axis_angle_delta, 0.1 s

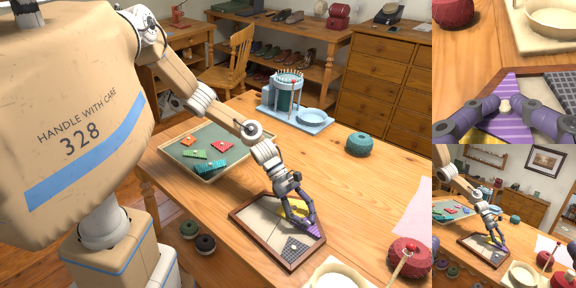R 371 -261 336, 14 99 -7, 95 -11 28, 126, tips 0 -74 146, 0 74 147. L 516 221 36, 67 -47 -57, -58 -81 0, 8, tips 0 14 146, 0 -11 146. Base. Camera 449 -389 724, -26 77 -59, 95 30 -3

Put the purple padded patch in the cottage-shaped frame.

right position: 0.0 0.0 0.0; rotation: -0.50 -0.83 -0.25 0.1
left position: 0.0 0.0 0.0; gripper: 0.0; thumb: 0.0 -0.3 -0.1; index: 0.0 0.5 -0.2
base: 0.0 0.0 0.0
